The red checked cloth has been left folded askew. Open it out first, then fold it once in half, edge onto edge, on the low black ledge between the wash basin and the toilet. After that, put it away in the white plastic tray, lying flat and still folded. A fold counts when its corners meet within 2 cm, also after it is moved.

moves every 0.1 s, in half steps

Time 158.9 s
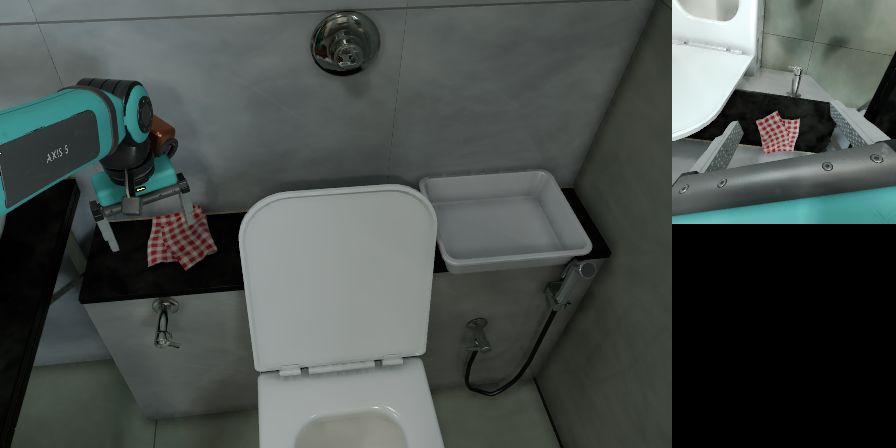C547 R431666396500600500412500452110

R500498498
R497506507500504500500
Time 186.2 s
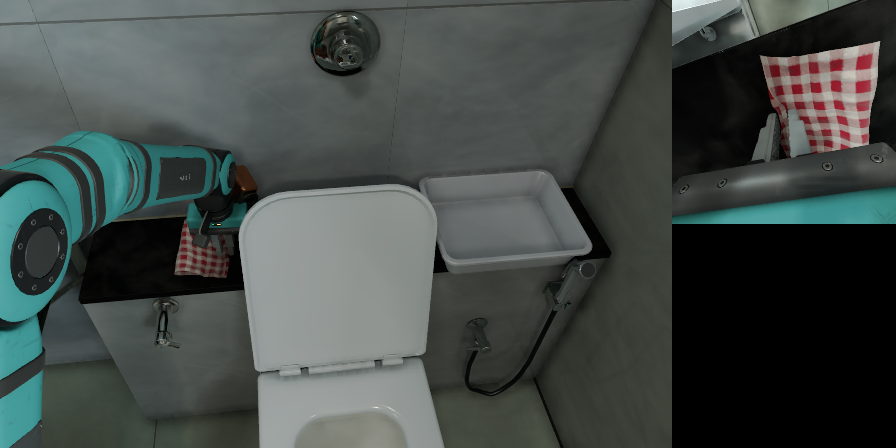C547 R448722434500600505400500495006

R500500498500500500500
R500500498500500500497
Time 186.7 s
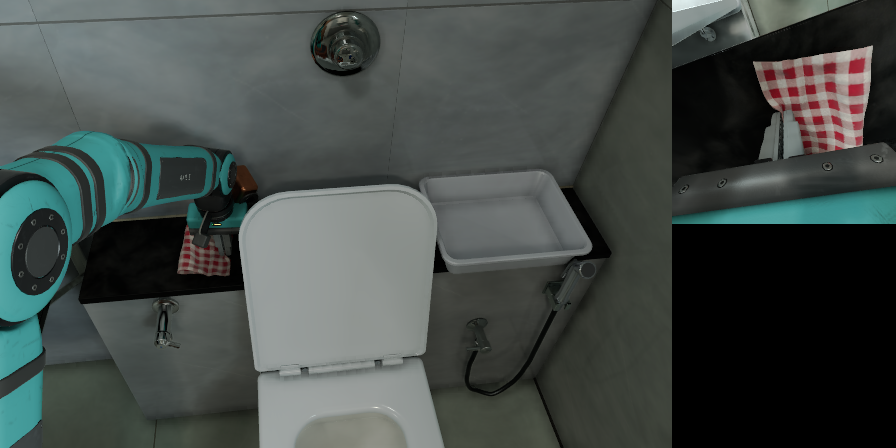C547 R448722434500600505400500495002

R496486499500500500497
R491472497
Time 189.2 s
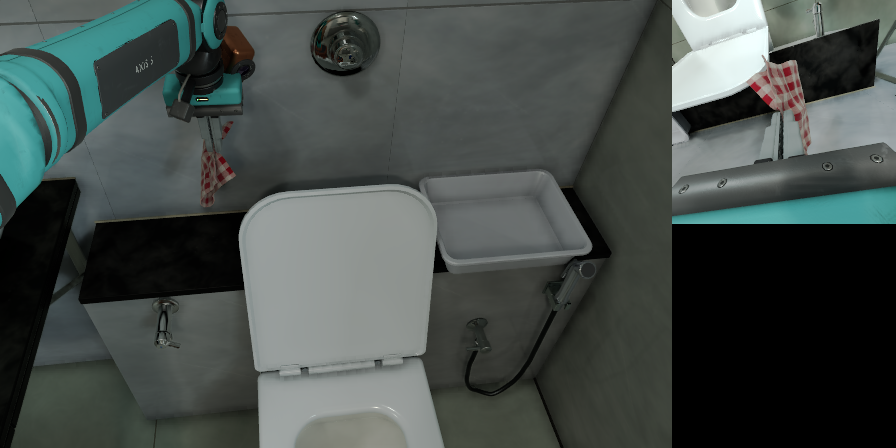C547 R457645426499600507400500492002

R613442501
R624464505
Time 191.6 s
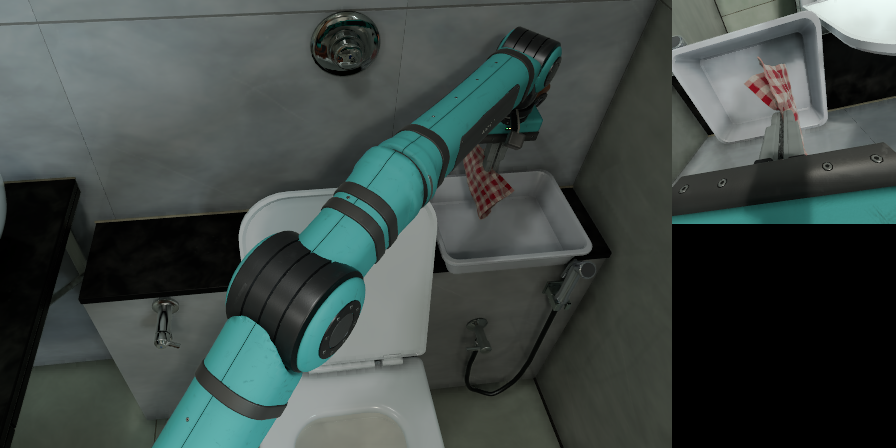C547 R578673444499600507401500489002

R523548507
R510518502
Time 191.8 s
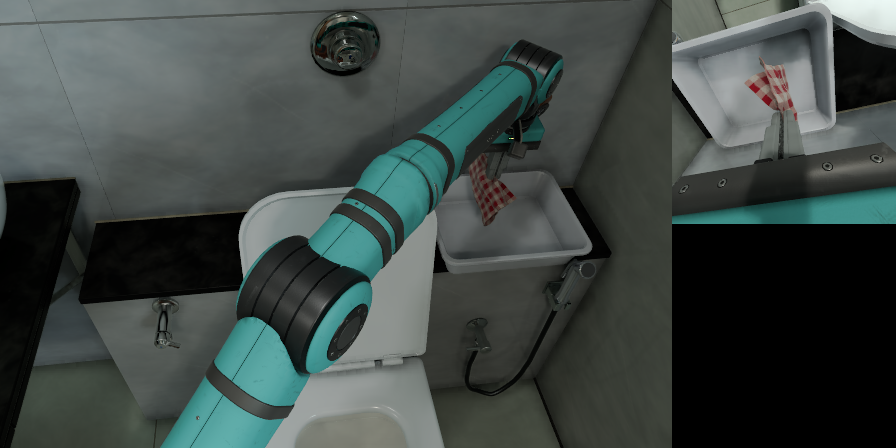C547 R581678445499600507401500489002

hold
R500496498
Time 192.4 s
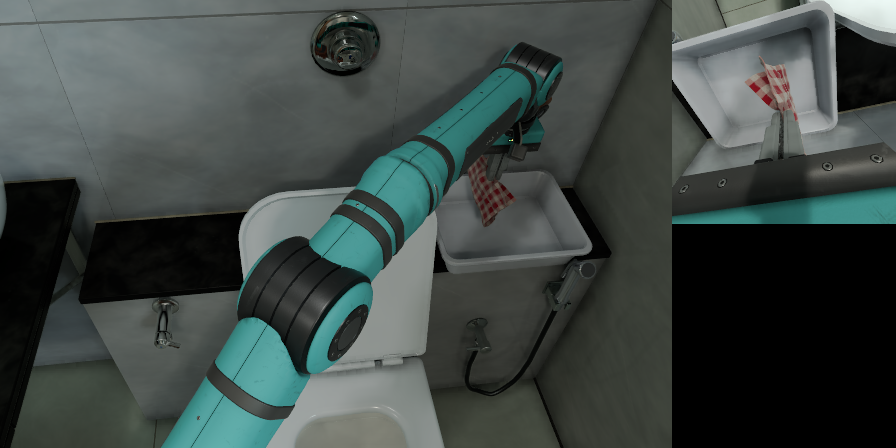C547 R581679445499600507401500489002

R508566499499500496500
R514586500499500494500
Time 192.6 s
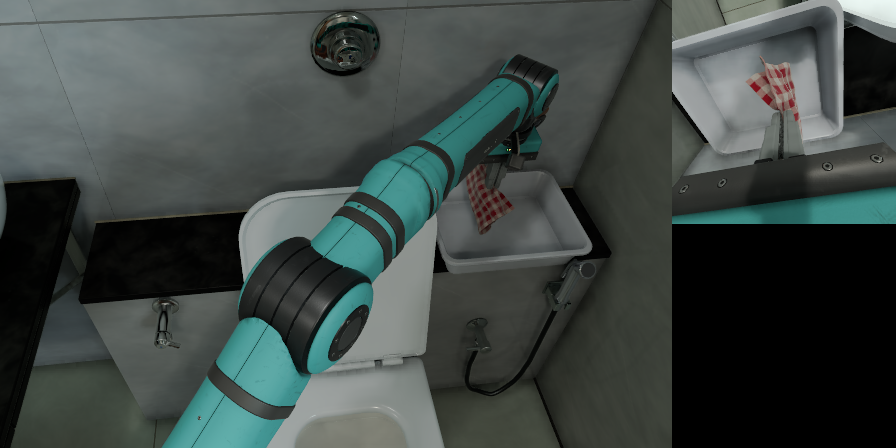C547 R582686445501600507401501489002

R522590501499500494500
R535584503
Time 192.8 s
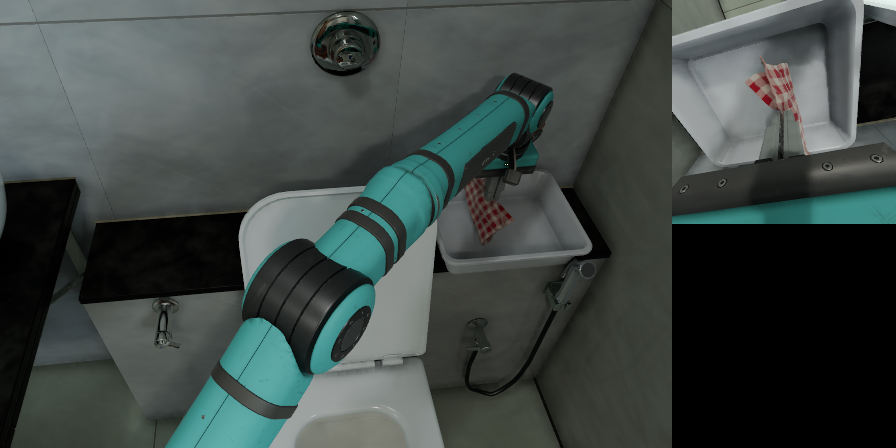C547 R584694445502600506401503489002

R547566505500500498500
R559554505
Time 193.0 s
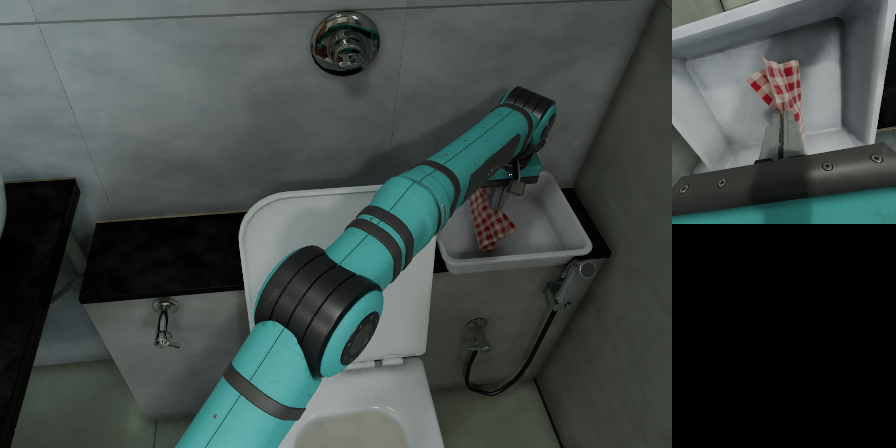C547 R587699446503600506401503489002

R565544504
R565540504
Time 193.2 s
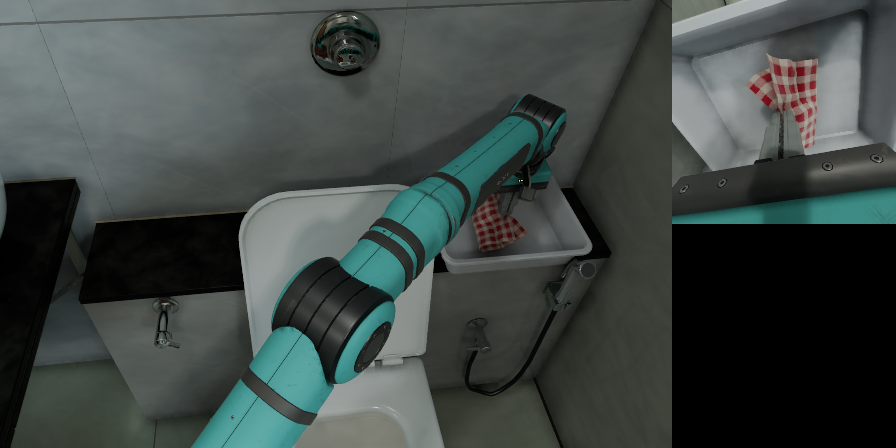C547 R595705447503600506401503489002

R559540505
R551540504
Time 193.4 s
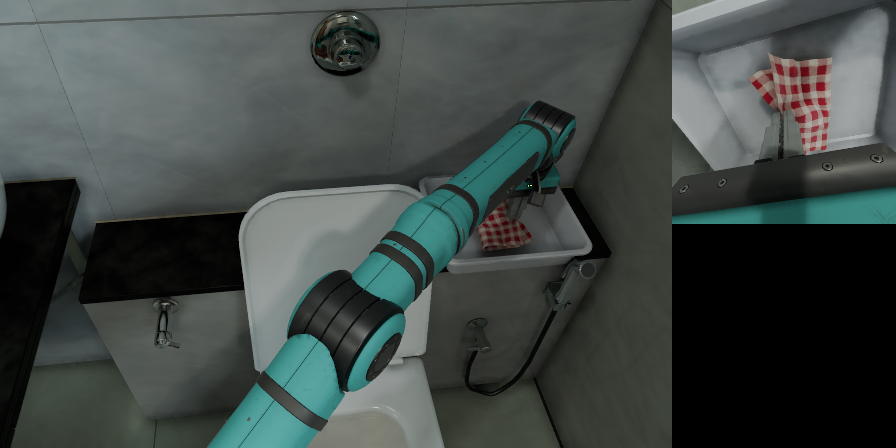C547 R600708448503600506401503489002

R537540502
R520540499
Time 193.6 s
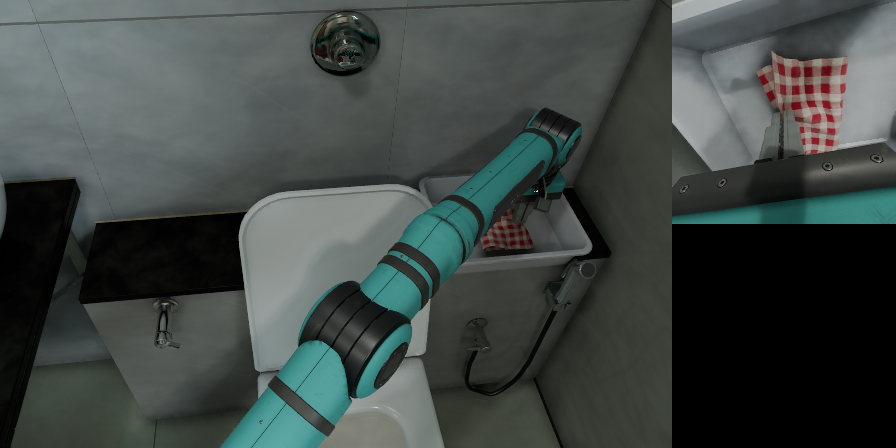C547 R603712448503600506401503489002

R506538497
R497536496
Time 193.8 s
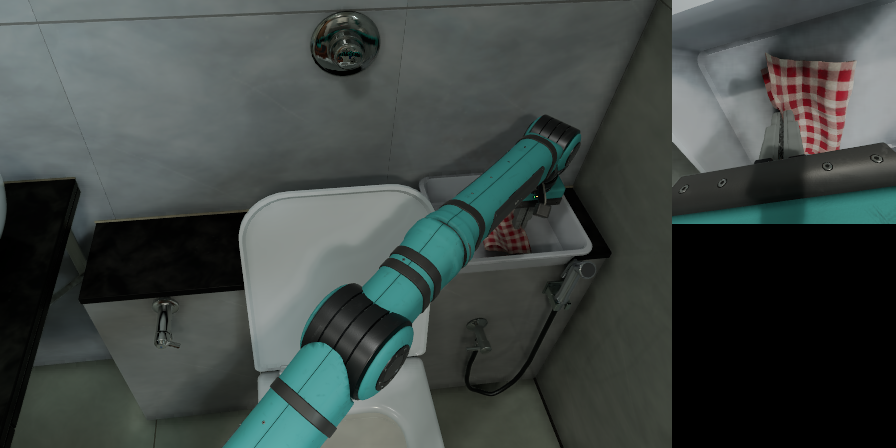C547 R604716448503600506401503489002

R496526499
hold
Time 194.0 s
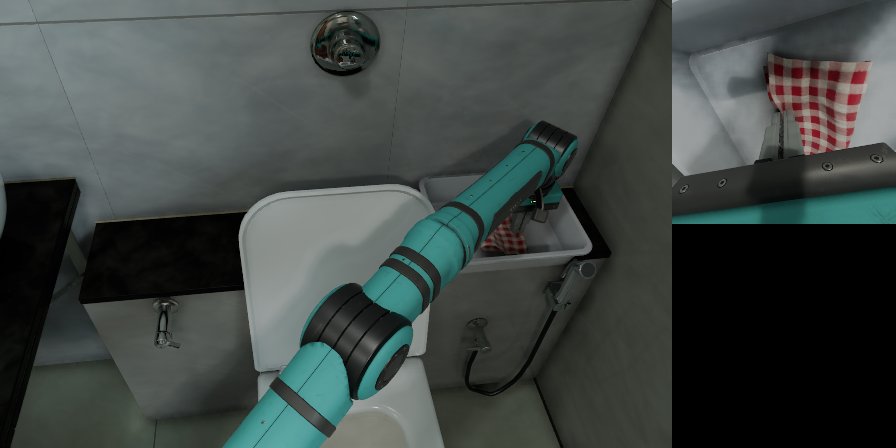C547 R603719448503600506401503489002

R498500498
hold
hold
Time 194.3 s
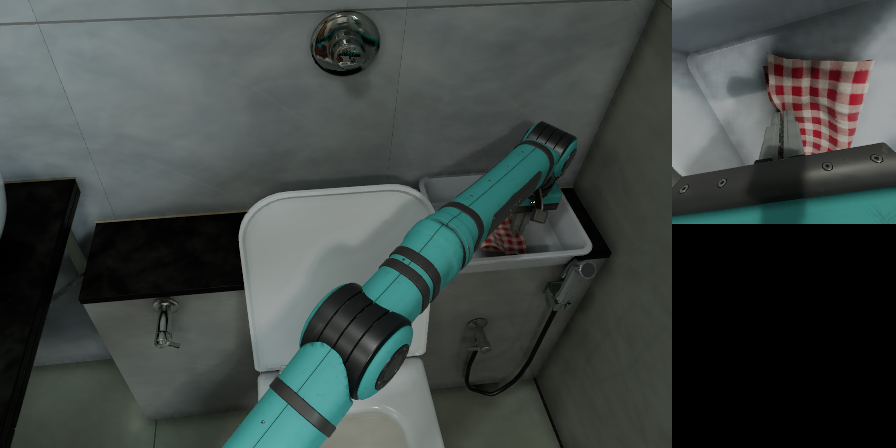C547 R603719448503600506401503489002

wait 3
R496496499
hold
hold
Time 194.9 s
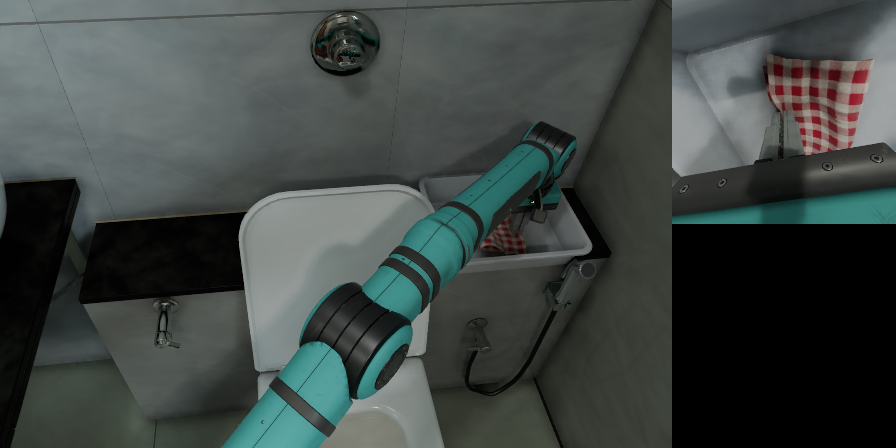C547 R603719448503600506401503489002

hold
R499496496500500500524
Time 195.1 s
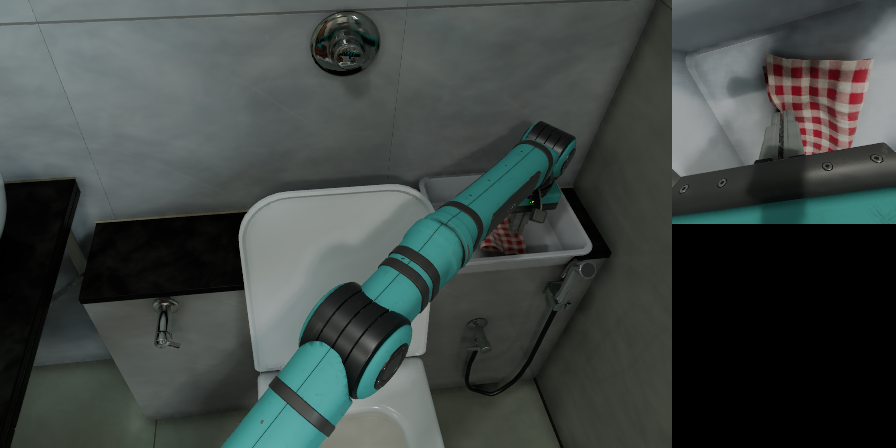C547 R603719448503600506401503489002

hold
hold
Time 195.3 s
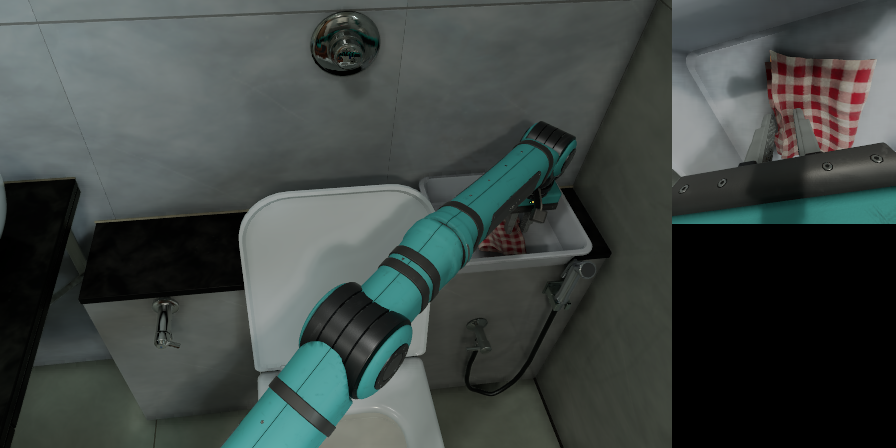C547 R603719448503600506401503489026

hold
R498494498
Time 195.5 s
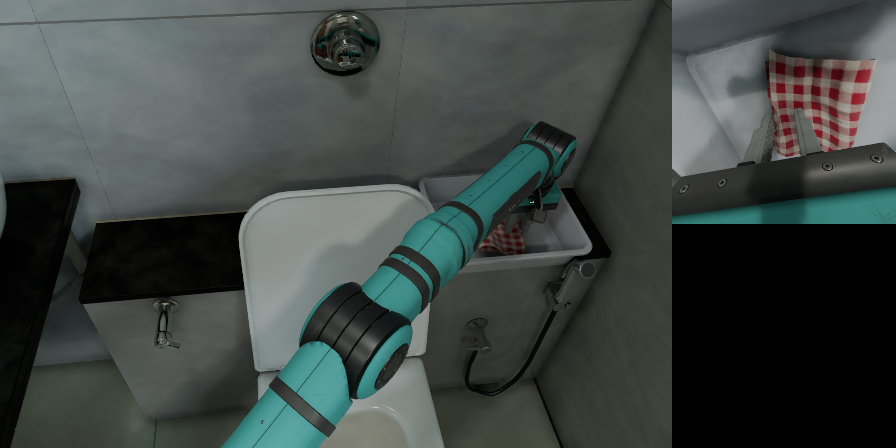C547 R603719448503600506401503489026

R497478496
R497458496
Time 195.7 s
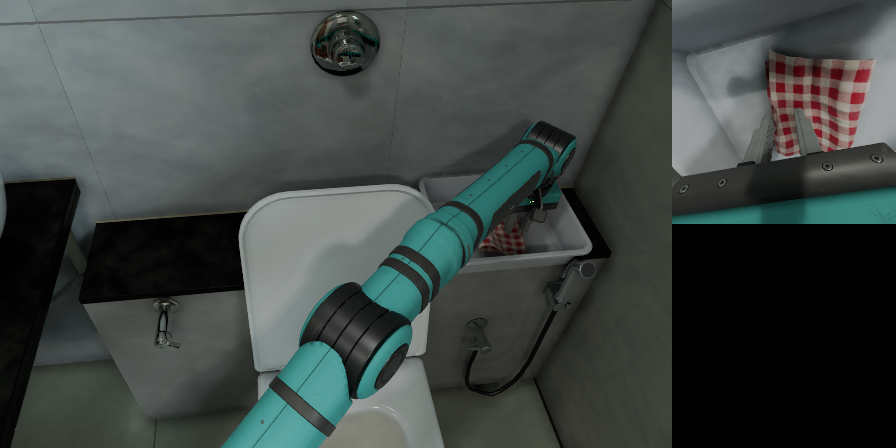C547 R603718448503600506401503489026

R495428491
R494406487
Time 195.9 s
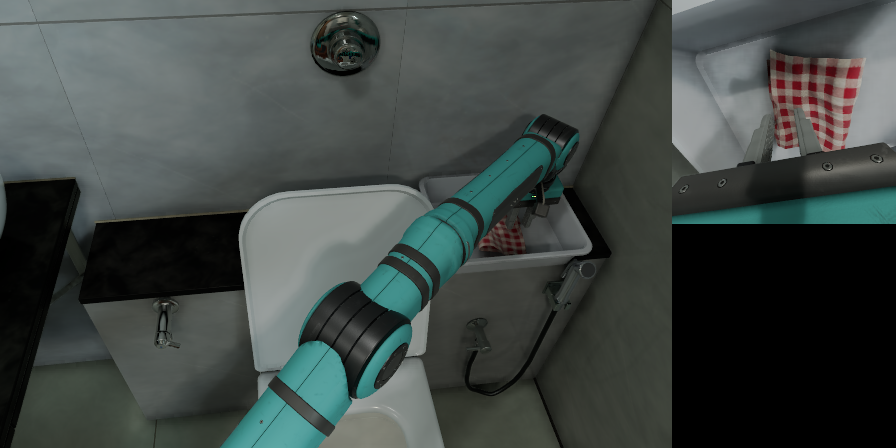C547 R603713448503600506401503489026

R489388479
R486384472
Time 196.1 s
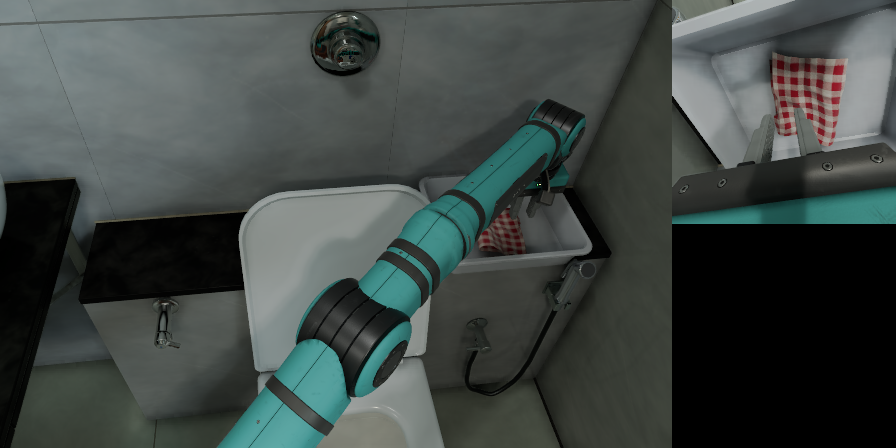C547 R602704446503600506401503489026

R483386468
R483388466
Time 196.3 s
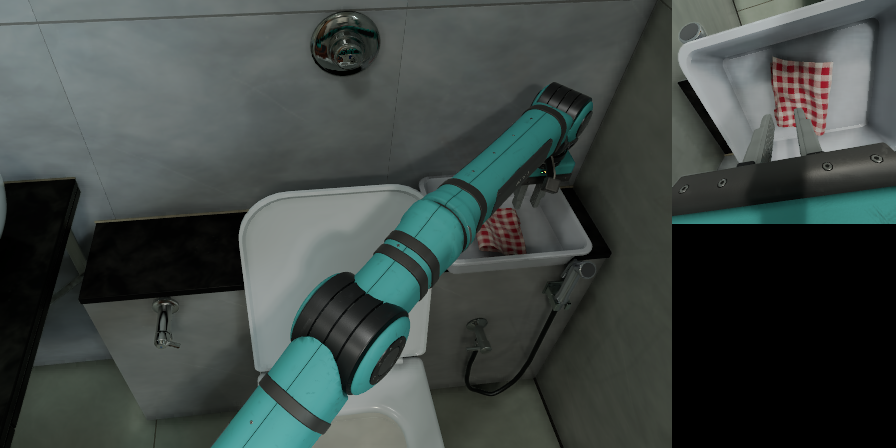C547 R601694444503600506401503489026

R483402470
R486420476
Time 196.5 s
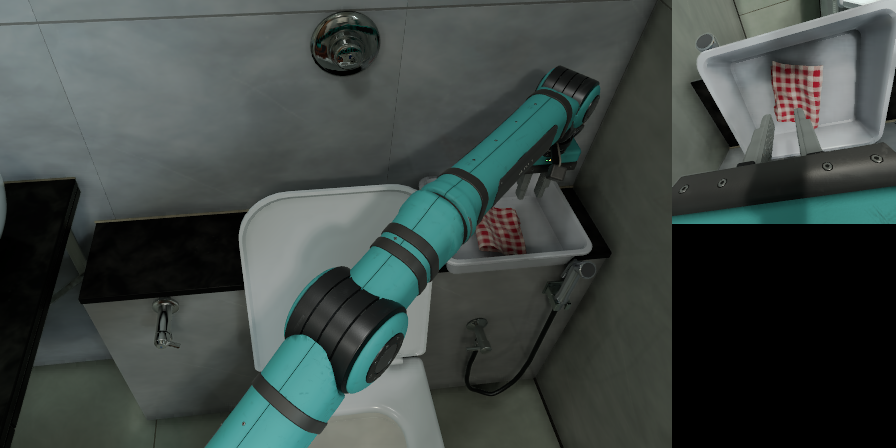C547 R599685441503600506401503489026

R491448483
R497474490
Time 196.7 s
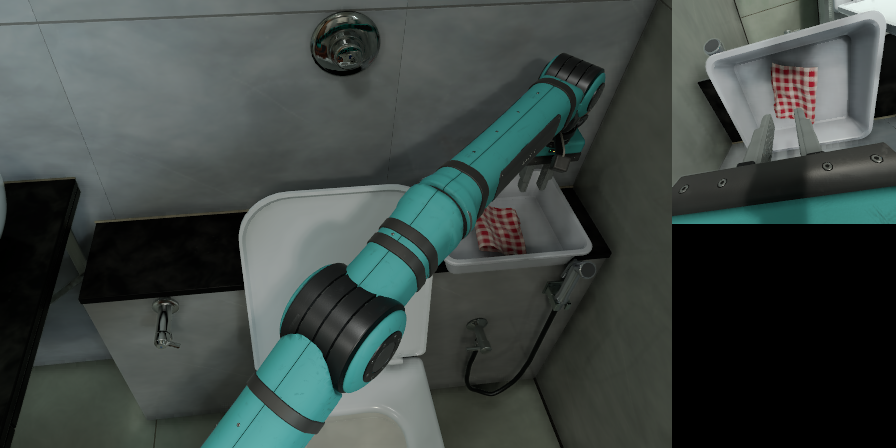C547 R599680440503600506401503489026

hold
hold
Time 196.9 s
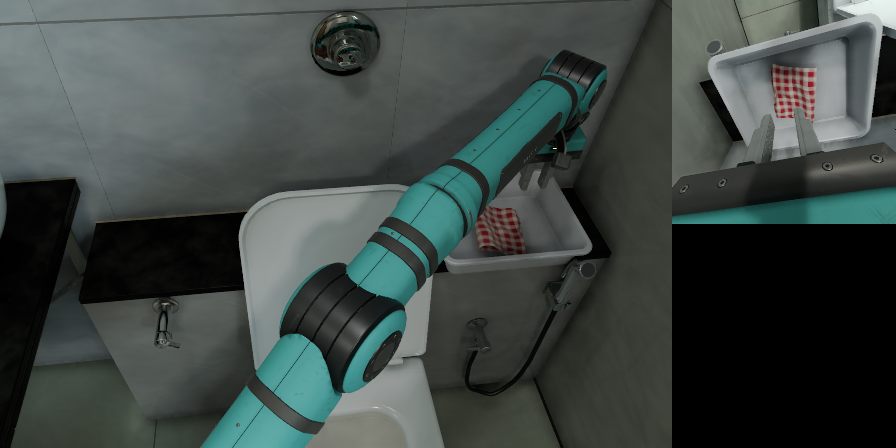C547 R599678439503600506401503489026

R497496496
hold
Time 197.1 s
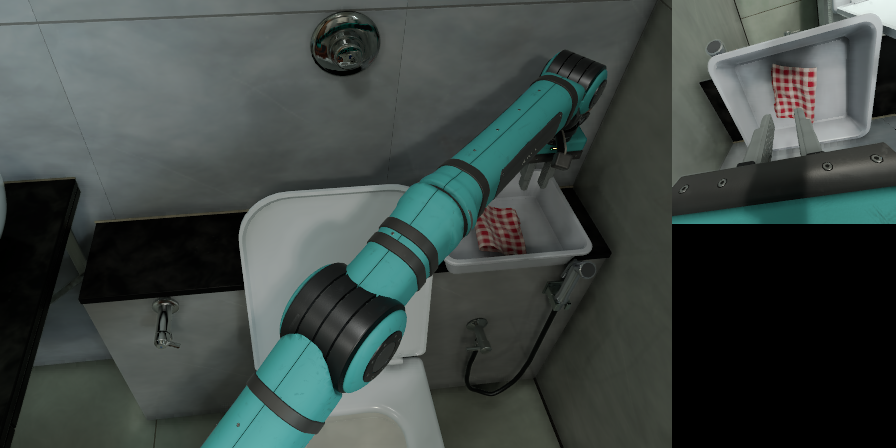C547 R599678439503600506401503489026

hold
hold
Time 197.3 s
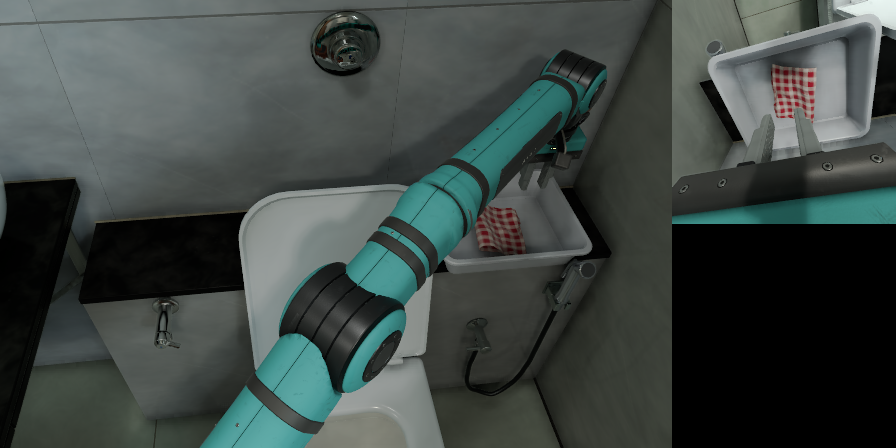C547 R598678439503600506401503489026

hold
hold
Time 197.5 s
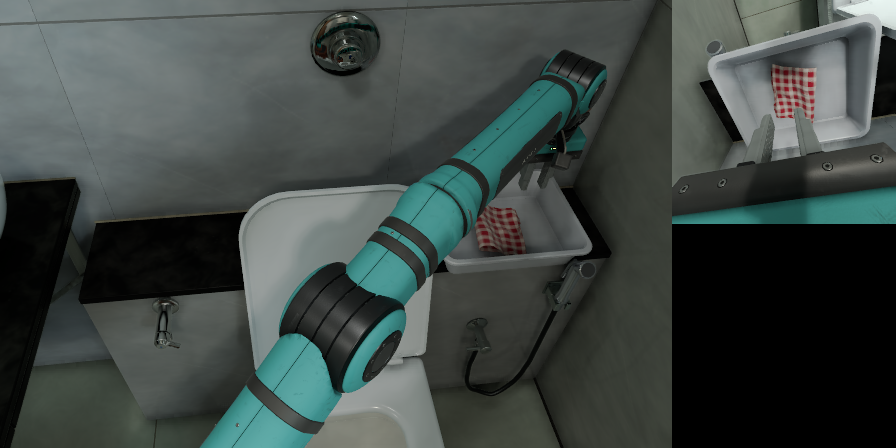C547 R598678439503600506401503489026

hold
hold
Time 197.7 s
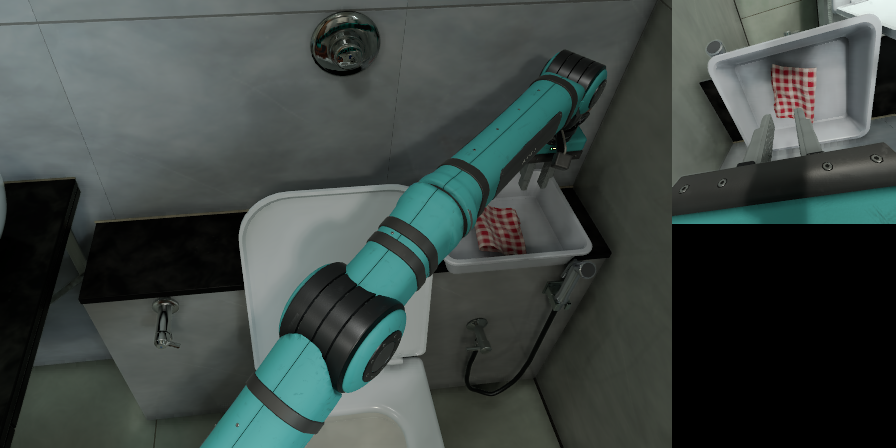C547 R598678439503600506401503489026

hold
hold
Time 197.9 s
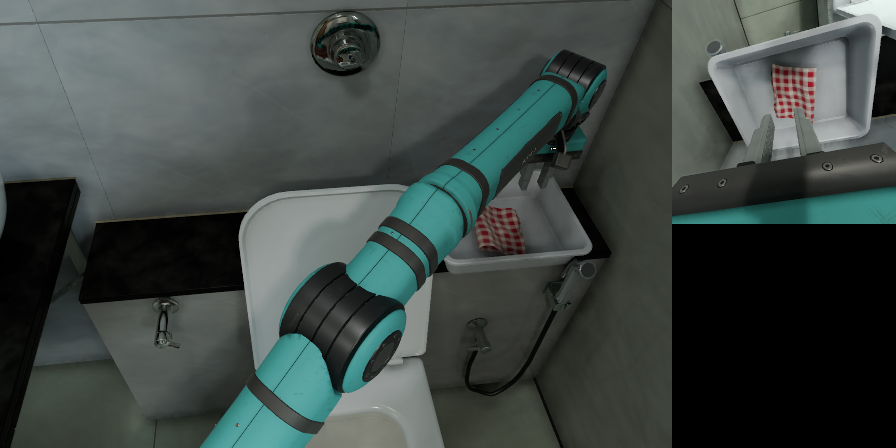C547 R598678439503600506401503489026

done
